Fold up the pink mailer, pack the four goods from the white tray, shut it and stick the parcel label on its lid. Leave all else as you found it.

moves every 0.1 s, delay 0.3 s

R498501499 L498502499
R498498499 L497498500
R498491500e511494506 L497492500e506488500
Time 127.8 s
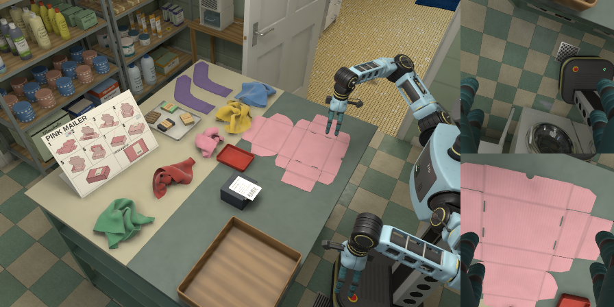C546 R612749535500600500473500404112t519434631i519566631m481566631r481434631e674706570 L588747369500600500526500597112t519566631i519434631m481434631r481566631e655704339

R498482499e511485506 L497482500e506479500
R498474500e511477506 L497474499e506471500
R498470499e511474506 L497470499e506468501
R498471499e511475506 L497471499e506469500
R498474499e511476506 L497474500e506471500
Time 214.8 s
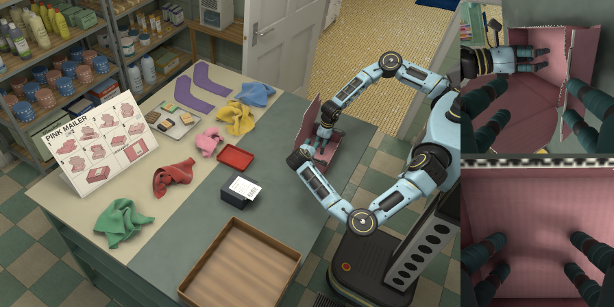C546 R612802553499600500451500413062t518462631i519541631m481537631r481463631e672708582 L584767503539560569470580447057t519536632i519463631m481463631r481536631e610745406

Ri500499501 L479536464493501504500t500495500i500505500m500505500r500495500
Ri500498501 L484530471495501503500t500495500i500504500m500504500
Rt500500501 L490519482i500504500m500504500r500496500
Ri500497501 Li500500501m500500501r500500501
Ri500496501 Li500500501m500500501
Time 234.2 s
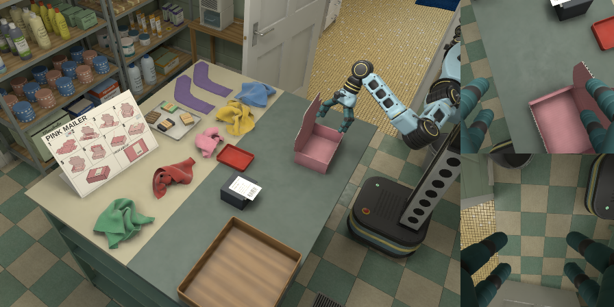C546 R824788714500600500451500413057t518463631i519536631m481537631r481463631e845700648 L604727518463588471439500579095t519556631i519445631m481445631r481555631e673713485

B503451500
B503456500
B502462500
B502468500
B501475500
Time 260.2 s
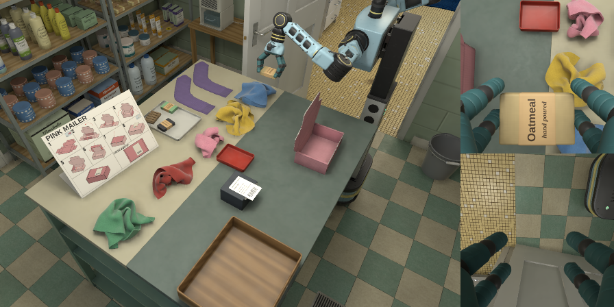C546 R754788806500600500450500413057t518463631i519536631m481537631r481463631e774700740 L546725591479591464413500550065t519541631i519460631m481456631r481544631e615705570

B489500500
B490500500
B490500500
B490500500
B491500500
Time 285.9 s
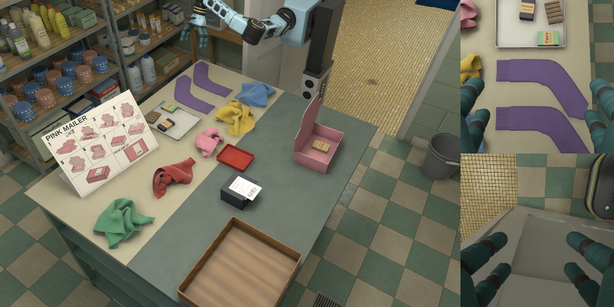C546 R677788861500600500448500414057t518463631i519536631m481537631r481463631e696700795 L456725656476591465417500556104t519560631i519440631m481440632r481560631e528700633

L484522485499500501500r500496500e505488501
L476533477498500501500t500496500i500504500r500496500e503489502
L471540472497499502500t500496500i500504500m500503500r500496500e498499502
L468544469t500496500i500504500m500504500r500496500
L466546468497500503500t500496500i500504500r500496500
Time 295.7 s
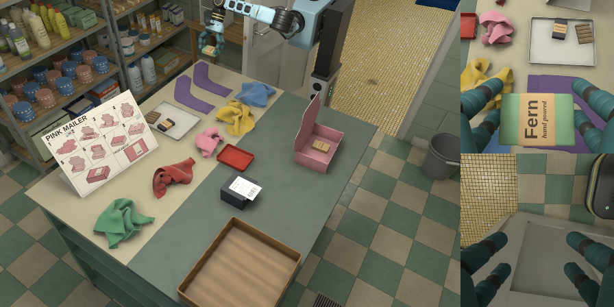C546 R688788854500600500448500414057t518463631i519536631m481537631r481463631e707700787 L477724637473585454414500551067t519541631i519459631m481456631r481544631e559682625

Lr500466494 B497500500
Lm500534494 B496500500
Lr500465494 B495500500
B493500500
Lm500535493 B491500500
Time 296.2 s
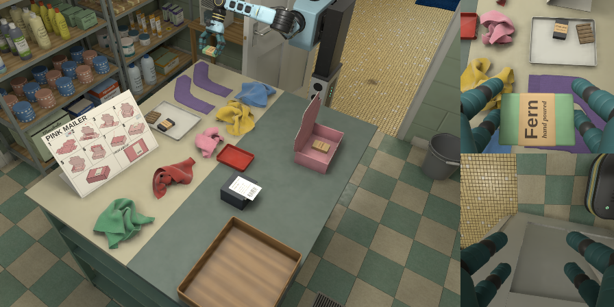C546 R689788853500600500448500414057t518463631i519536631m481537631r481463631e708700787 L478724636473585454414500551067t519541631i519459631m481456631r481544631e560682625

Lr500464493 B490500500
B490500500
Lm500536493r500463493 B490500500
B490500500
Lm500537493 B489499500
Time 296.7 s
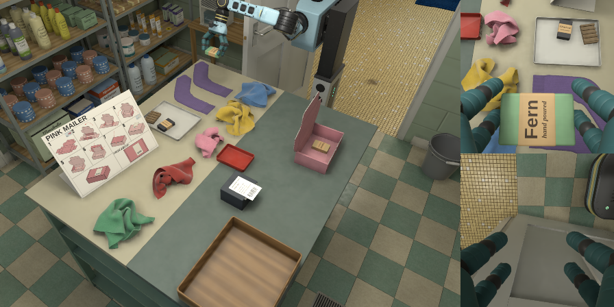C546 R693788850500600500448500414057t518463631i519536631m481537631r481463631e712700784 L482724634473585454414500551067t519541631i519459631m481456631r481544631e563682622

Lm500537492r500462492 B490499500
B491500500
Lm500538492 B492500500
Lr500461492 B492500500
Lm500539492 B494500500
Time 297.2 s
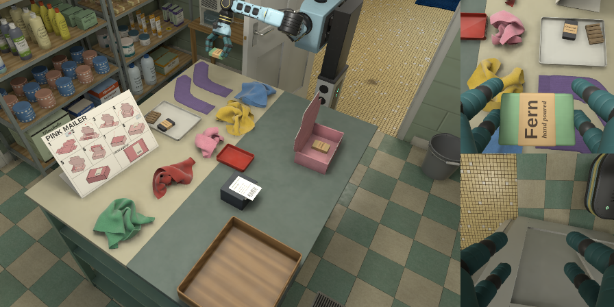C546 R697788848500600500448500414057t518463631i519536631m481537631r481463631e716700782 L487724631473585454414500551067t519541631i519459631m481456631r481544631e568682620

Lr500460492 B496500500
Lm500539491
Lm500540491 B499500500
Lr500459491 B498500500
B497500500
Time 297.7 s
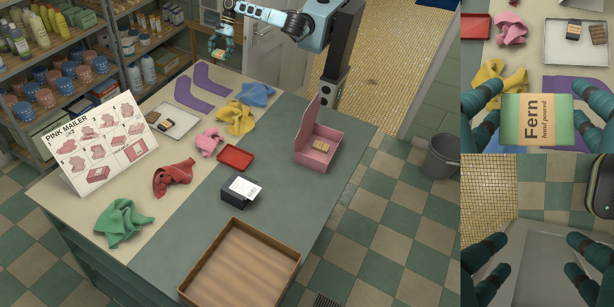C546 R700788846500600500448500414057t518463631i519536631m481537631r481463631e718700780 L489724629473585454414500551067t519541631i519459631m481456631r481544631e570682618

B496500500
Lm500541491r500458491 B494500500
Lr500458490 B493500500
B492500500
Lm500542490 B491500500
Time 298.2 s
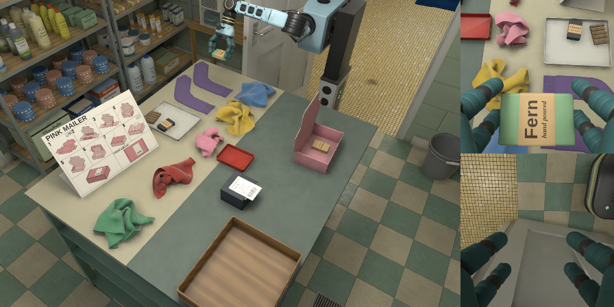C546 R701788845500600500448500414057t518463631i519536631m481537631r481463631e720700779 L490724629473585454414500551067t519541631i519459631m481456631r481544631e572682617

Lr500457490 B489500500
B489500500
Lm500543490 B489500500
B490500500
B490500500
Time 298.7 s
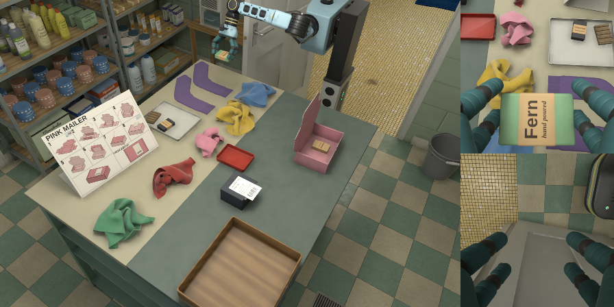C546 R705788842500600500448500414057t518463631i519536631m481537631r481463631e724700776 L494724626473585454414500551067t519541631i519459631m481456631r481544631e576682614

B491500500
B492500500
B493500501
B494500501
B496500500
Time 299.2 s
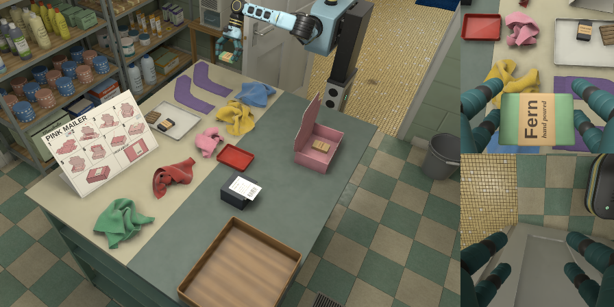C546 R709788840500600500448500414057t518463631i519536631m481537631r481463631e728700774 L498724623473585454414500551067t519541631i519459631m481456631r481544631e580682612

hold
B499500500
B498500500
B497500500
B496500500
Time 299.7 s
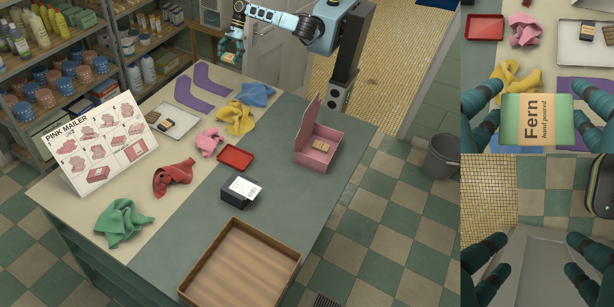C546 R711788839500600500448500414057t518463631i519536631m481537631r481463631e729700773 L500724622473585454414500551067t519541631i519459631m481456631r481544631e581682610

B494500500
B492500500
B491500500
B491500500
B490500500
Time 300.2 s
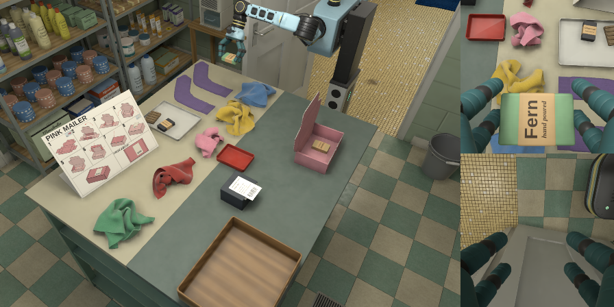C546 R713788837500600500448500414057t518463631i519536631m481537631r481463631e732700771 L502724620473585454414500551067t519541631i519459631m481456631r481544631e584682609

B490500500
B490500500
B490500500
B490500500
B490500500
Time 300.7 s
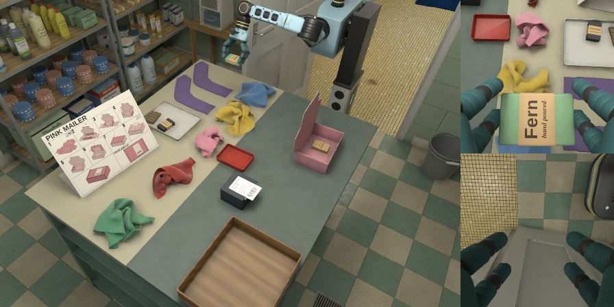C546 R717788834500600500448500414057t518463631i519536631m481537631r481463631e736700768 L506724617473585454414500551067t519541631i519459631m481456631r481544631e588682606

B492500500
B493500500
B495500500
B496500500
hold
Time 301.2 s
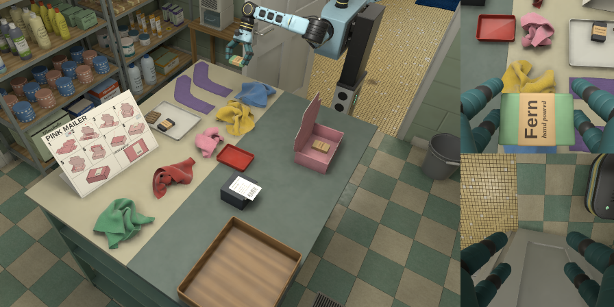C546 R721788832500600500448500414057t518463631i519536631m481537631r481463631e740700766 L511724615473585454414500551067t519541631i519459631m481456631r481544631e592682604

B499500500
B498500500
B497500500
B495499500
B494499500
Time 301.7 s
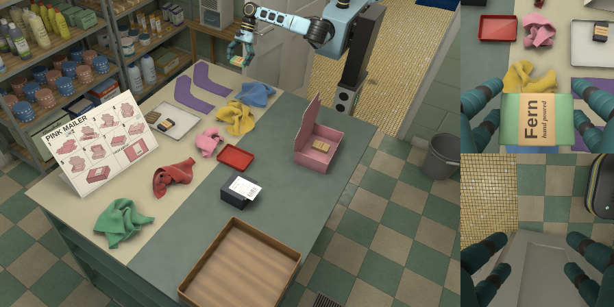C546 R722788831500600500448500414057t518463631i519536631m481537631r481463631e741700765 L511724614473585454414500551067t519541631i519459631m481456631r481544631e593682603

B492500500
B492500500
B491500500
B490500500
B489500500
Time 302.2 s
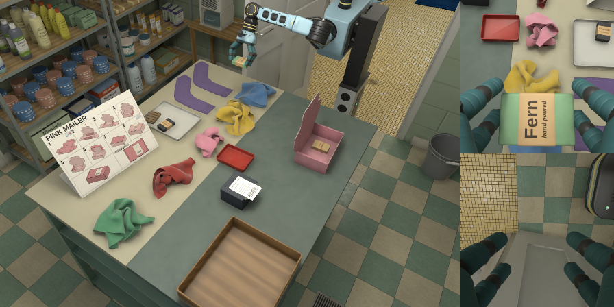C546 R725788829500600500448500414057t518463631i519536631m481537631r481463631e744700763 L515724612473585454414500551067t519541631i519459631m481456631r481544631e596682601

B489500500
B490500500
B490500500
B491500500
B492500500
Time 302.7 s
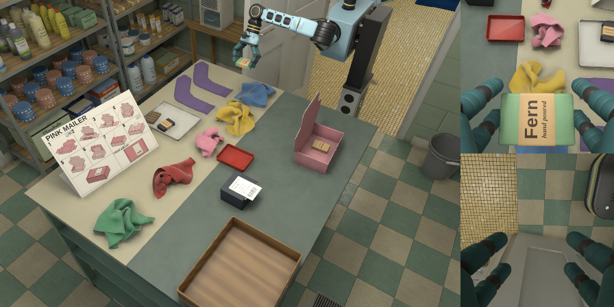C546 R730788826500600500448500414057t518463631i519536631m481537631r481463631e748700760 L519724609473585454414500551067t519541631i519459631m481456631r481544631e600682598

B493500500
B495500500
B496500500
hold
hold
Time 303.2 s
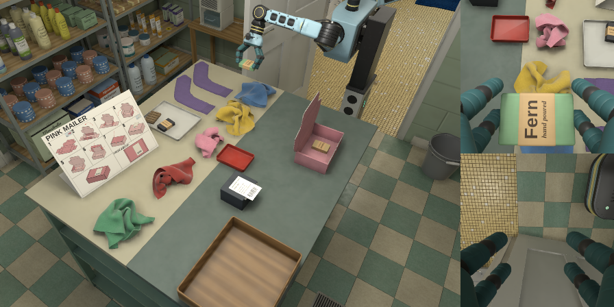C546 R733788824500600500448500414057t518463631i519536631m481537631r481463631e751700758 L522724607473585454414500551067t519541631i519459631m481456631r481544631e603682596

B499500500
B497500500
B495500500
B494500500
B492500500
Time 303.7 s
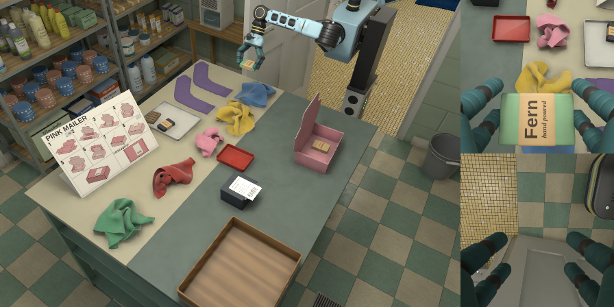C546 R733788824500600500448500414057t518463631i519536631m481537631r481463631e752700758 L523724607473585454414500551067t519541631i519459631m481456631r481544631e604682595

B491500500
B490500500
B490500500
B489500500
B489500500
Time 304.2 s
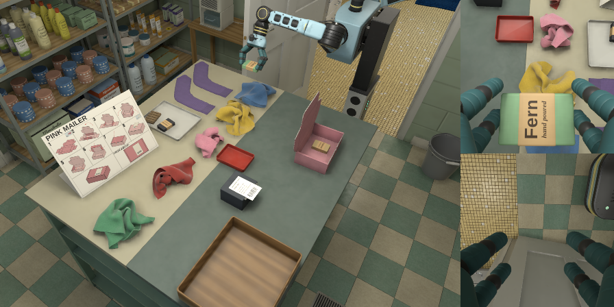C546 R737788821500600500448500414057t518463631i519536631m481537631r481463631e756700755 L526724604473585454414500551067t519541631i519459631m481456631r481544631e608682593

B490500500
B491500500
B491500500
B492500500
B493500500
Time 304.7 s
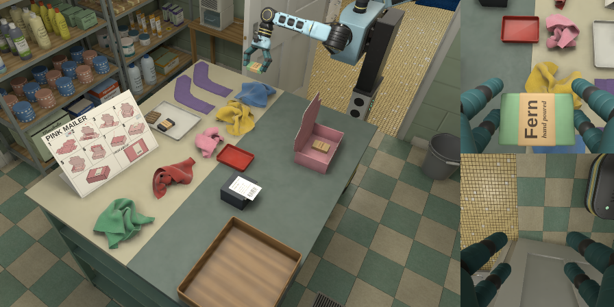C546 R741788818500600500448500414057t518463631i519536631m481537631r481463631e760700752 L531724601473585454414500551067t519541631i519459631m481456631r481544631e612682590

B495500500
B496500500
hold
hold
B499500500
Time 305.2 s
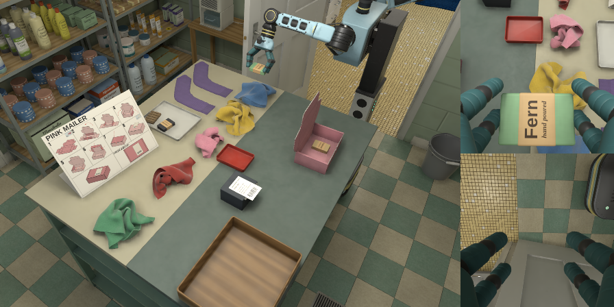C546 R744788816500600500448500414057t518463631i519536631m481537631r481463631e763700750 L534724599473585454414500551067t519541631i519459631m481456631r481544631e615682588

B497500500
B495500500
B493500501
B492500501
B491500500
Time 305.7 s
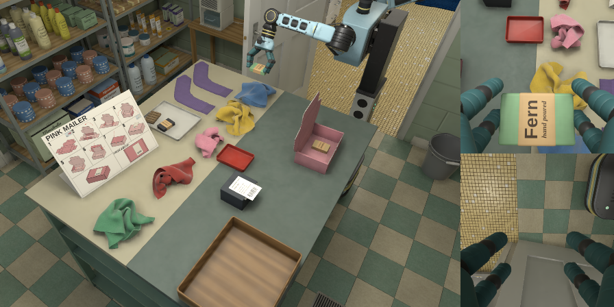C546 R745788816500600500448500414057t518463631i519536631m481537631r481463631e764700750 L534724599473585454414500551067t519541631i519459631m481456631r481544631e616682588

B490500499
B490500500
B490499500
B490499500
B489500500
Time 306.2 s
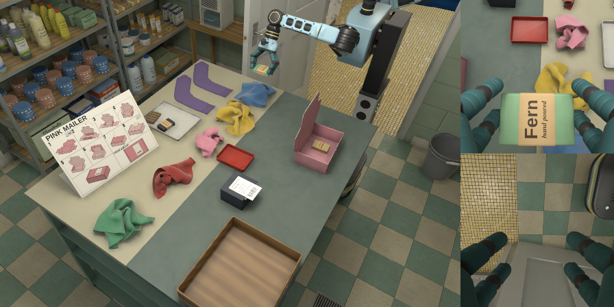C546 R749788813500600500448500414057t518463631i519536631m481537631r481463631e768700747 L539724596473585454414500551067t519541631i519459631m481456631r481544631e620682585

B490500500
B491500500
B492500500
B493500500
B495500500
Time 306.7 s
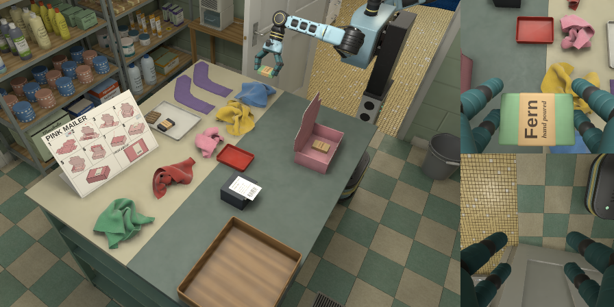C546 R754788810500600500448500414057t518463631i519536631m481537631r481463631e772700744 L543724593473585454414500551067t519541631i519459631m481456631r481544631e624682582

hold
B499500500
B499500500
B498500500
B496500500
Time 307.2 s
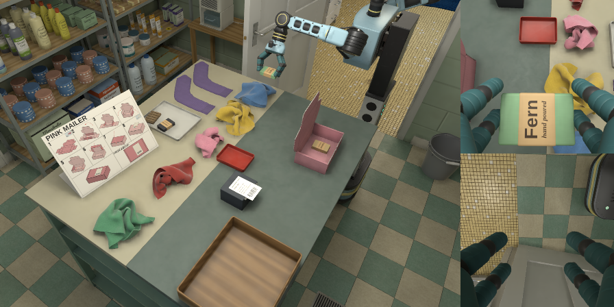C546 R755788809500600500448500414057t518463631i519536631m481537631r481463631e774700743 L545724592473585454414500551067t519541631i519459631m481456631r481544631e626682581

B495500500
B493500500
B492500500
B491500500
B491500500
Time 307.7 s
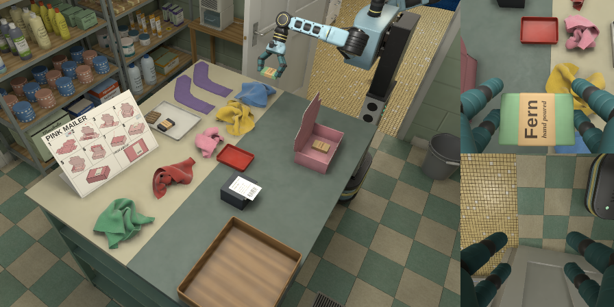C546 R757788808500600500448500414057t518463631i519536631m481537631r481463631e776700742 L546724591473585454414500551067t519541631i519459631m481456631r481544631e628682580

B490500500
B489500500
B489500500
B490500500
B490500500
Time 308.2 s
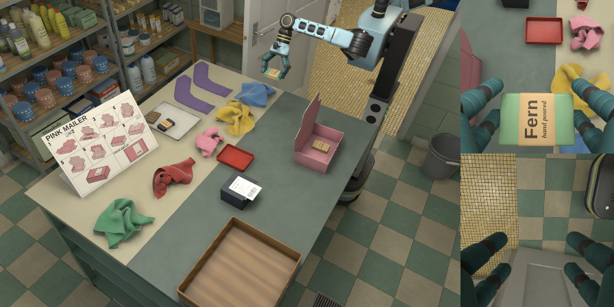C546 R761788805500600500448500414057t518463631i519536631m481537631r481463631e780700739 L551724588473585454414500551067t519541631i519459631m481456631r481544631e632682577

B491500500
B492500500
B494500500
B495500500
hold
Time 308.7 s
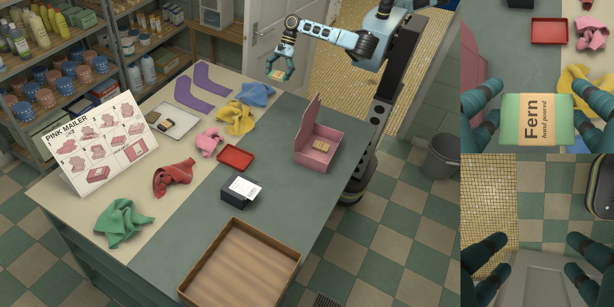C546 R765788802500600500448500414057t518463631i519536631m481537631r481463631e784700737 L555724585473585454414500551067t519541631i519459631m481456631r481544631e636682574

hold
B499500500
hold
B498500500
B497500500
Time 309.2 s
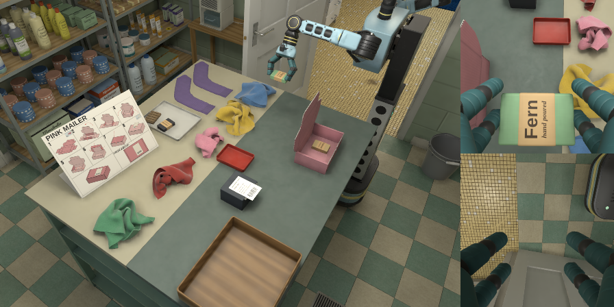C546 R766788802500600500448500414057t518463631i519536631m481537631r481463631e786700736 L556724585473585454414500551067t519541631i519459631m481456631r481544631e638682573

B495500500
B494500500
B493500500
B493500500
B492500500
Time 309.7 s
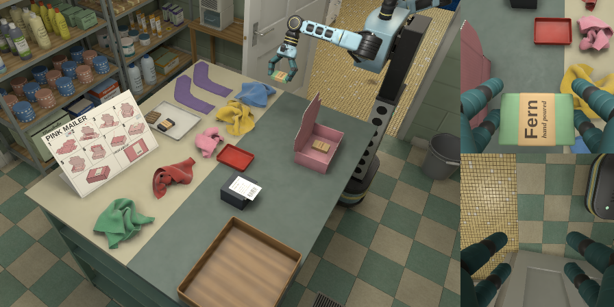C546 R768788801500600500448500414057t518463631i519536631m481537631r481463631e787700735 L558724584473585454414500551067t519541631i519459631m481456631r481544631e639682572

B491500500
B489500500
B488500501
B488500501
B488500500
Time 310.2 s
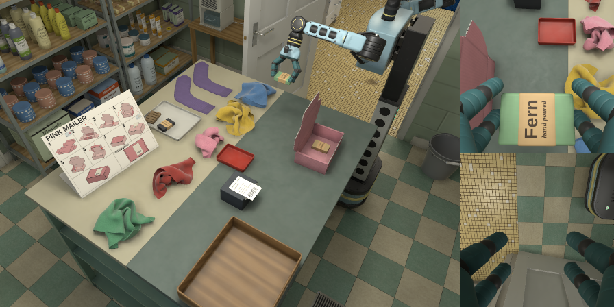C546 R772788798500600500448500414057t518463631i519536631m481537631r481463631e791700732 L561724581473585454414500551067t519541631i519459631m481456631r481544631e643682570

B487499499
B485499500
B485500500
B484500500
B484500500
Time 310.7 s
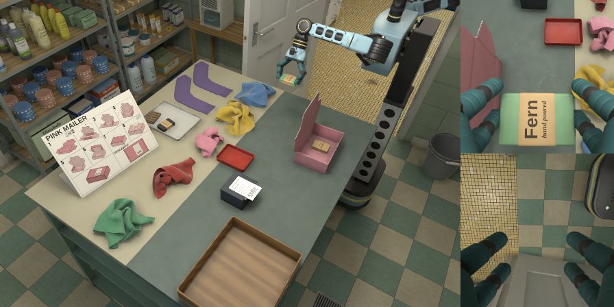C546 R777788795500600500448500414057t518463631i519536631m481537631r481463631e797700729 L567724577473585454414500551067t519541631i519459631m481456631r481544631e649682566

B483500500
B483500500
B483500500
B483500500
B482500500
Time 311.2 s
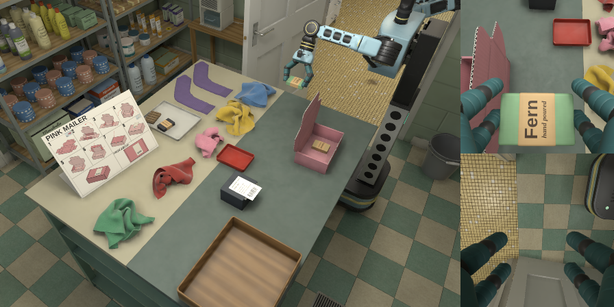C546 R785788790500600500448500414057t518463631i519536631m481537631r481463631e804700724 L574724573473585454414500551067t519541631i519459631m481456631r481544631e656682561

B482500500
B482500500
B482500500
B481500500
B481500500
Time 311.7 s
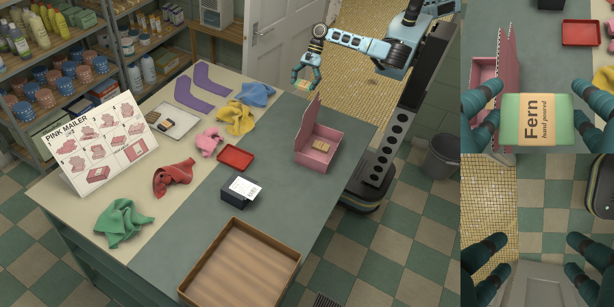C546 R793788784500600500448500414057t518463631i519536631m481537631r481463631e811700719 L583724567473585454414500551067t519541631i519459631m481456631r481544631e664682556

B482500500
B482500501
B482499501
B483499500
B483500500
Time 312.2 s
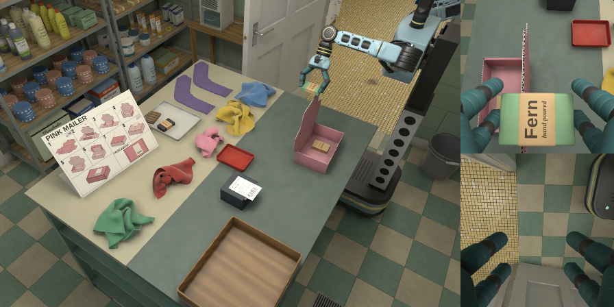C546 R800788779500600500449500414057t518463631i519536631m481537631r481463631e819700713 L590724562473585454414500550067t519541631i519459631m481456631r481544631e672682551

B483500500
B484500500
B485500500
B485500500
B486500500
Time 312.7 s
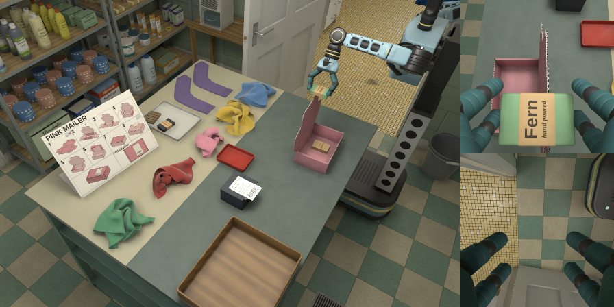C546 R808788775500600500449500414057t518463631i519536631m481537631r481463631e827700709 L598724557473585454414500550067t519541631i519459631m481456631r481544631e679682546

B486500500
B487500500
B488500500
B489500500
B490500500
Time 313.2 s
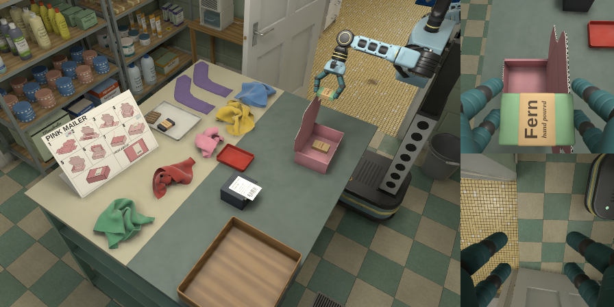C546 R814788771500600500449500414057t518463631i519536631m481537631r481463631e833700705 L604724553473585454414500550067t519541631i519459631m481456631r481544631e685682542

B490500500
B491500500
B492500500
B494500500
B495500500
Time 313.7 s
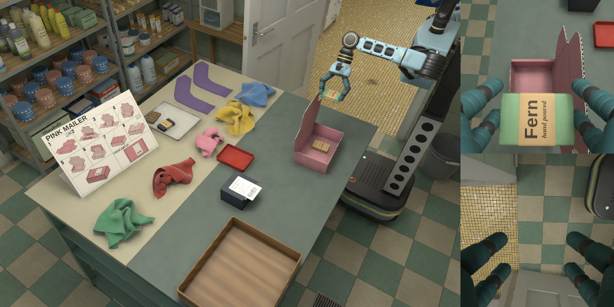C546 R818788768500600500449500414057t518463631i519536631m481537631r481463631e838700702 L608724550473585454414500550067t519541631i519459631m481456631r481544631e690682539

B496500500
B496500500
hold
hold
hold
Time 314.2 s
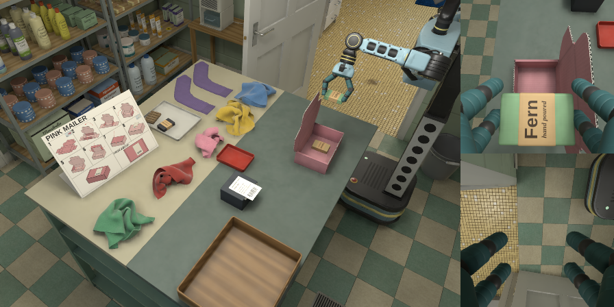C546 R821788766500600500449500414057t518463631i519536631m481537631r481463631e840700700 L611724549473585454414500550067t519541631i519459631m481456631r481544631e692682537

hold
L500516500
L500534500
L501553499
L501564499
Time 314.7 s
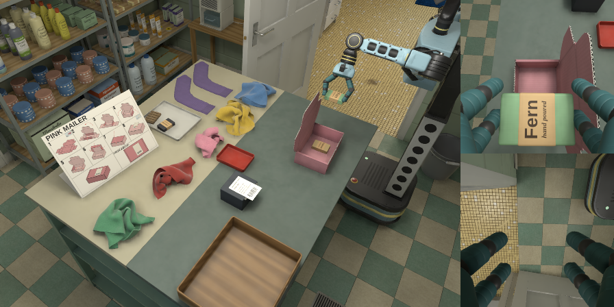C546 R821788766500600500449500414057t518463631i519536631m481537631r481463631e840700700 L611725548473585454414500550067t519541631i519459631m481456631r481544631e692682537

L501569500500499500500
L501571500
L500572501
L500572501
L500572501
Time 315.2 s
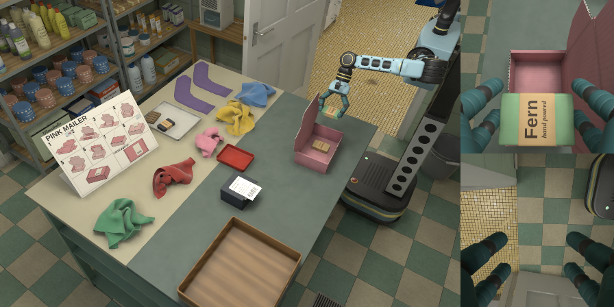C546 R821788766500600500449500414057t518463631i519536631m481537631r481463631e840700700 L611751548474585454413500550067t519541631i519459631m481456631r481544631e689686536

L500570501
L500562501
L500552501
L500539501
L500528501
